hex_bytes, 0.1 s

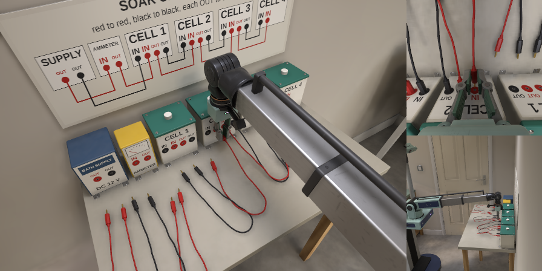R 28 556 543, 0 100 0, -88 0 -47, 11. Base. Camera 629, -4 72 70, 100 6 0

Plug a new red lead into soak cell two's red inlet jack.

7EC802800800800800FFF800800800
